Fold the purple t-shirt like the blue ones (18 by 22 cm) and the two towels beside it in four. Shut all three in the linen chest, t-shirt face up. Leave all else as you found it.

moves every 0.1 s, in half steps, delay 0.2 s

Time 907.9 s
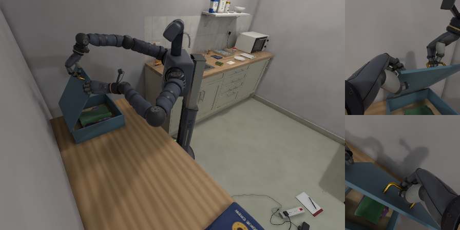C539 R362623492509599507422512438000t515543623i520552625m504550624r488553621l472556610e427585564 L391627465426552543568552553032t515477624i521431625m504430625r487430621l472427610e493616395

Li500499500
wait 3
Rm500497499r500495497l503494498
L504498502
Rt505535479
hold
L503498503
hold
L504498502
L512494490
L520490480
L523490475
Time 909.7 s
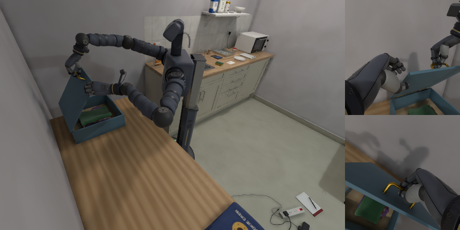C539 R362623492509599507422512438000t515544623i521552625m504550624r487553621l473556609e427585564 L396625459426552543568552553031t515476624i521430625m504430625r487430621l472427610e502614393

R513502509 L518496487492508497500
R520506514e490506538 L524498488486512493500
R524510519498502501500 L529498485482516492500
R528512520 L532498482479518491500
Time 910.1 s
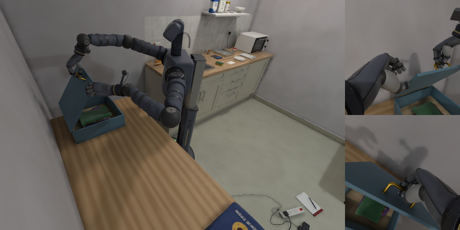C539 R363624493509599507422511438000t515543623i521552625m505549623r488553621l473556609e427585567 L400624455430556544571552547031t515476624i521430625m504430625r487430621l472427610e510613391

R528514520498502501500 L532500482479518491500
R527514519 L531500484482518492500
R524514519498502501500 L532500485482518492500
R524514519 L532502485479520491500
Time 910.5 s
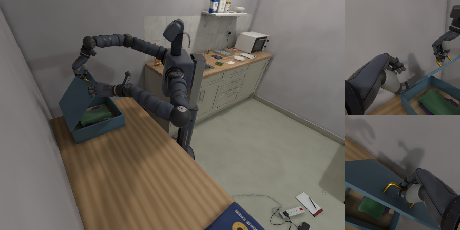C539 R369629498508599506422510438000t515543623i521551625m505549623r488553621l473556609e424586580 L408625451441568543581553527031t515476624i521430625m504430625r487430621l472427610e523610391

R526516517 L532502488479520491500
R524518519498500501500 L531504489481518493500
R524518519 L532506491481518493500
R523518517 L532508491481518490500
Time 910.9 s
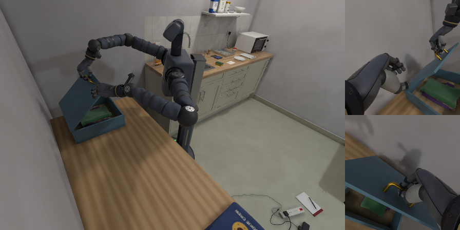C539 R373633501507600506422509438000t515543623i521551625m505549623r488553621l473556609e424587585 L414625448450577541586550510031t515476624i521430625m504430625r487430621l472427610e528610392

R523518517497502500500 L532510491481518490500
R523520517 L532512494479520491500
R523522517498502501500 L532512494479520491500
R522522516e504498523 L532514494479518491500
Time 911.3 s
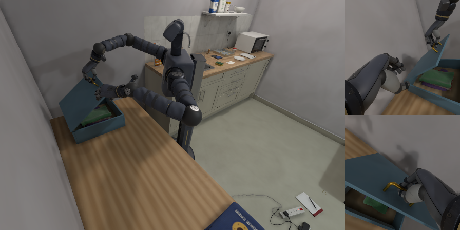C539 R378639505506600505422508438000t515543623i521551625m505548623r488552620l473556609e424589594 L422629445462586534589544488031t515476624i521430625m504430625r487430621l472427610e534609392

R520522514 L533516495481518493500
R520522514 L533516495482518492500
R520524514498502501500 L532518494481518490500
R520524514l501496499 L533520495479518491500
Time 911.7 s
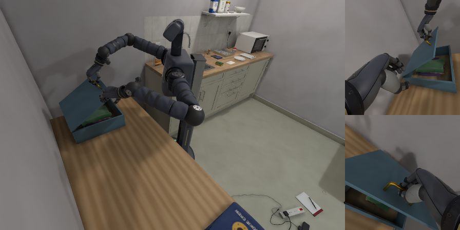C539 R381644508505600504422507438000t515544623i521551625m505548623r488552620l473556609e424589597 L428632443471592527589536472031t515476624i521430625m504430625r487430621l472427610e536609393

R520524514 L533522498481518493500
R519524513497502500500t504534481 L530520498482516492500
R516526512l501495498 L526518499485514492500
R516528512 L518514500489512494500
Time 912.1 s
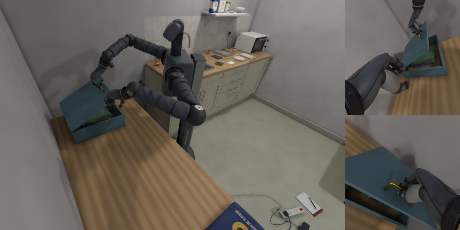C539 R385651510504600504422505438000t515544623i521551625m505548623r488552620l473556609e424591601 L435637442480597516586525456031t515476624i521430625m504430625r487430621l472427610e538609393

R516528512498502501500 L514510501492508497500
R515528511e502506511 L508504501
R515528511
R515528511
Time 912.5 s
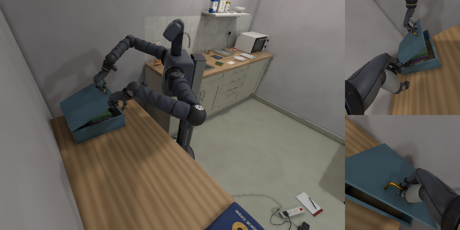C539 R388657513503600502422504438000t515543623i521551625m505548623r488552620l473556608e424594605 L438640441485598510583518447031t515476624i521430625m504430625r487430621l472427610e538609393

R513530509498502501500
R513530509
R513530509498502501500l500496499
R512530508
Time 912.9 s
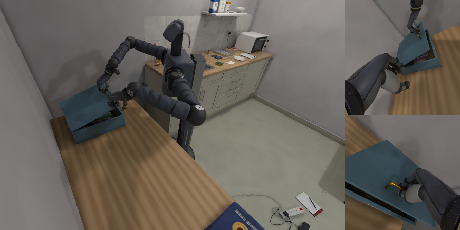C539 R391665515502600502422503438000t515544623i521551625m505548623r488551620l473556608e424598607 L439640441485598509583518448031t515476624i521430625m504430625r487430621l472427610e538609393

R509530508
R509530508498502501500l501495499
R509532508e500514506
R508528506e499512498
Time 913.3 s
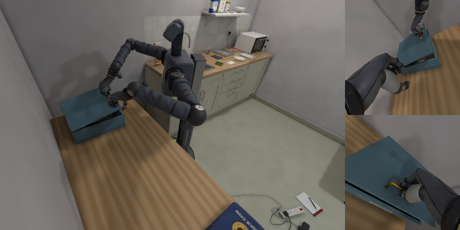C539 R393673516501600501422502438000t515544623i521550625m505548623r488551620l472556609e424602609 L439640441485598510583518448031t515476624i521430625m504430625r487430621l472427610e538609393

R507524505t505533481l501494498e500514506
R505518503498502501500r501498499e500512503 Le499502498
R504512502
R504512502i497476488l502494498
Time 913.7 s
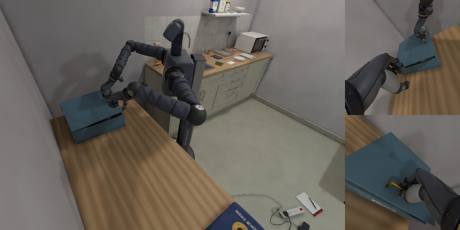C539 R394678517501600501422501438000t515544623i521550625m505548623r488551620l472556609e424605609 L439640441485598510583518448031t515476624i521430625m504430625r487430621l472427610e538609393

R503512503r500499500
R503512503i497476487
R503510503
R503510503
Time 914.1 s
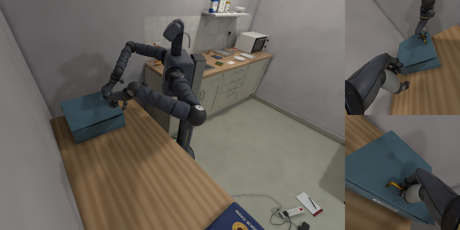C539 R394681518500600501422501438000t515544623i521551626m505548622r488551620l473556609e424607609 L439640441485598510583518448031t515476624i521430625m504430625r487430621l472427610e538609393

R503508503
hold
R501498502
R501498502498502501500
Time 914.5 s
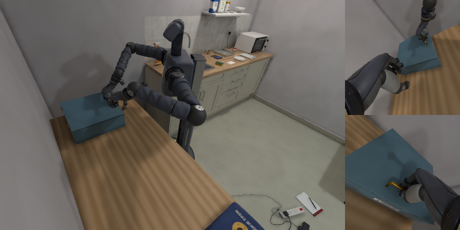C539 R395684518500600501422501438000t515544623i521550625m505548622r488551620l473556609e424609609 L439640441485598510583518448031t515476624i521430625m504430625r487430621l472427610e538609393

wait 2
Rt504526487i498481491m500495498l501496499
Rt501509496i499493497m500498499l501498500
Rt500499500i500501500m500501500r500501500l500501500
Rt500498500i500502500m500503500r500502500l500502500
Rt500497500i500503500m500504500r500504500l500502500
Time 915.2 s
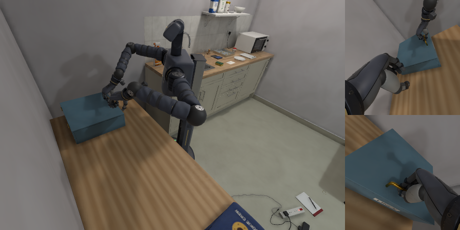C539 R395684518500600500421500438000t515543623i521551626m504548623r488551620l473557609e424609609 L439640441485598510583518448031t515476624i521430625m504430625r487430621l472427610e538609393

Rt500496500i500503500m500505500r500504500l500502500
R500498500500500500500t500488501i500513500m500510501r500515501l499508500
Rt500485501i500516500m500515502r500514500l499513500
Rm500515502r500512501
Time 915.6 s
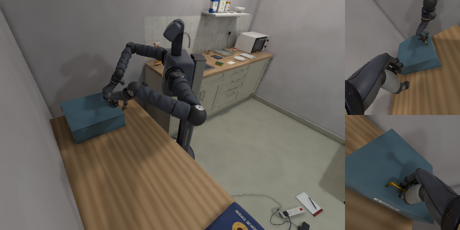C539 R395684518500600500421500439000t515539623i521555626m504553623r488556620l473560609e424609609 L439640441484598509583518448031t515476624i521430625m504430625r487430621l472427610e538609393

Rt500493500r499506500l500507500
Rm500505501
hold
hold
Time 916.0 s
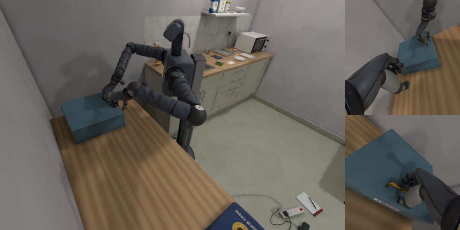C539 R395684518500600500421500439029t515525624i521570626m504569625r488570621l472572609e424609609 L439640441485598509583518448031t515476624i521430625m504430625r487430621l472427610e538609393

Rr500500501
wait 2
R501490502t500492500i500508500m500508500r500508500l500508500 Lt500509500i500491500m500492500r501491501l500492500
R501480502t500483500i500516500m500517500r500516500l500516500 Lt500517500i500483500m500483500r501485501l500483499
R500468500t500476500i500523500m500523500r501518501l500520498 Lt500524500i500476500m500479500r500477500l500478497
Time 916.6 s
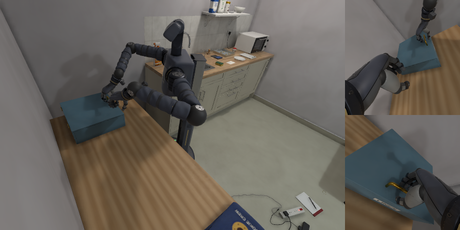C539 R395683518500600500421500439031t515524624i521570626m504570625r487571622l472573609e424609609 L439640441485598509583518448032t515476624i521430625m504430625r487430621l472427610e538609393

R500462500t501475500i500526499m500526499r500521500l500519495 Lt500525499i500478500m500475500r500476500l500478493
R500458500t500478498m500521499r500519499l501513495e503470500 Lt500521498i500480499m500479500r500481500l500485493
R500458500t500487498l500511495e504466502
R503458503500502500500i500505499r500509499 L501500502499498498500r500493499
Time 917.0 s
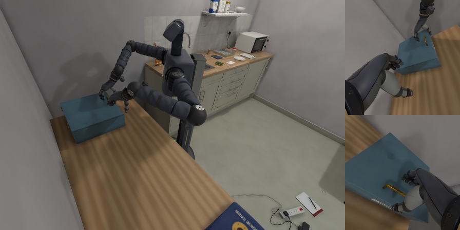C539 R395676518500600500421500439086t515497625i521598626m504597625r488594623l472596606e424605610 L439640441485598509583518448085t515503624i521403625m504403626r487403622l472402606e538609393

R505458506500504500500m500502500r500505500 L503502503
R507460508500504500500 L504504505499498498500
R508462512500504500500 L505504506500498497500
R509462516502504499500 L508504506
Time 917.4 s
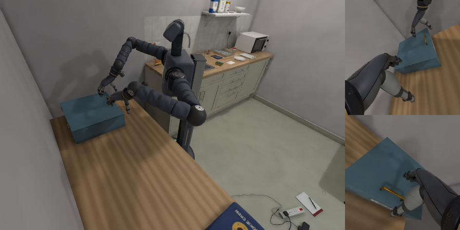C539 R396666519500600500420500440096t515488623i521606624m504606625r487607622l472604602e426598612 L439641442485599509584517449096t515512623i521394624m504394625r487393621l473399604e538610393

R510462518500504500500 L509506508499498498500
R513464518500504500500 L509508508
R514466519500504500500 L508506506499498498500
R514468522500506500500 L508506506497496497500
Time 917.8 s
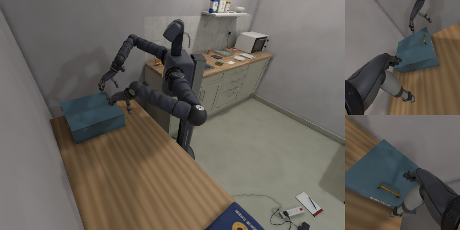C539 R398657523500600500418500443096t515488623i521606624m504607625r487607622l472604602e428594616 L441642443487599508585516450096t515512623i521394624m504394625r487393621l473399604e539610394

R514470525500508500500e516476521 L505506506497496497500
R517472525500508497500 L505506506499496496500
R518474527502506499500 L508506506
R519478528500506500500 L508504506497498497500
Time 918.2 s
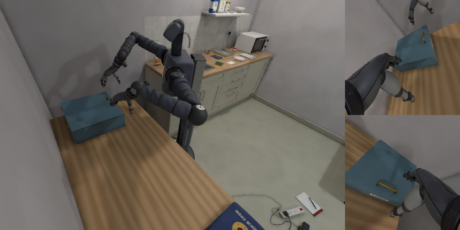C539 R401651528500600500415500447096t515488623i521606624m504607625r487607622l472604602e432589621 L443643444489599506587513452096t515512623i521394624m504394625r487393621l473399604e539609394

R521480530500506500500 L505504506497496497500
R519484528500506500500 L504504505
R517486525500504500500 L504504505500498497500
R511492519502504499500 L503504503
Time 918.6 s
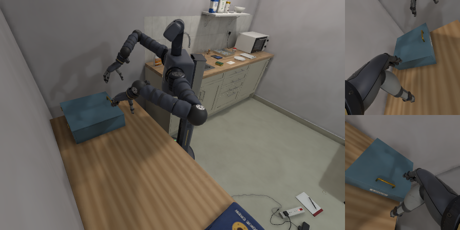C539 R405646534500600500413500451096t515488623i521606624m504607625r487607622l472604602e435588626 L444644445491599505588511454096t515512623i521394624m504394625r487393621l473399604e539609394

R508494512 L503502503
R505496506
hold
R500500500
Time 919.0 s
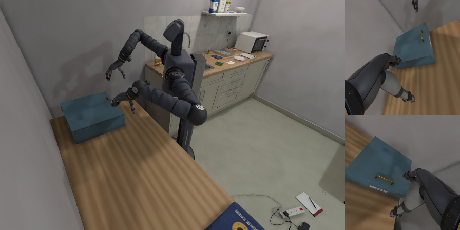C539 R408645538500600500412500453096t515488623i521606624m504607625r487607622l472604602e438587630 L445645446492600505588510454096t515512623i521394624m504394625r487393621l473399604e539609394

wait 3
L499500498
hold
L499500498
hold
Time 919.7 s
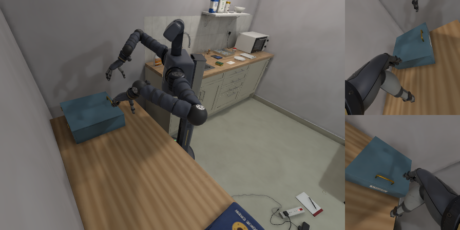C539 R408645538500600500412500453096t515488623i521606624m504607625r487607622l472604602e438587630 L444645446492600505588510454096t515512623i521394624m504394625r487393621l473399604e539609394

hold
hold
hold
hold
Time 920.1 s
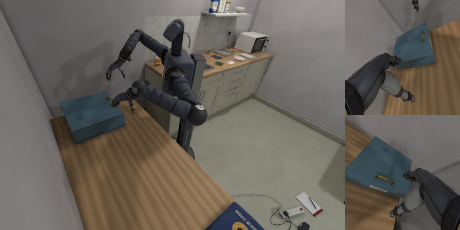C539 R408645537500600500412500453096t515488623i521606624m504607625r487607622l472604602e438587630 L444645445492600505588510454096t515512623i521394624m504394625r487393621l473399604e539609394

hold
hold
hold
hold
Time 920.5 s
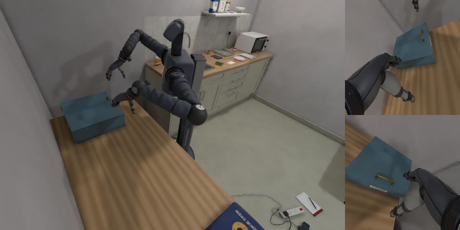C539 R408645537500600500412500453096t515488623i521606624m504607625r487607622l472604602e438587630 L444645445492600505588510454096t515512623i521394624m504394625r487393621l473399604e539609394

hold
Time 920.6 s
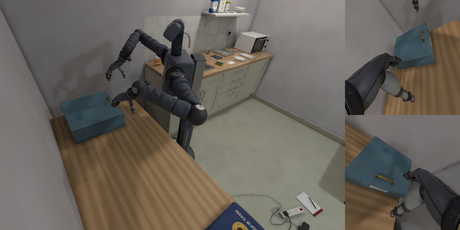C539 R408645537500600500412500453096t515488623i521606624m504607625r487607622l472604602e438587630 L444645445492600505588510454096t515512623i521394624m504394625r487393621l473399604e539609394

hold
hold
hold
hold
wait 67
done
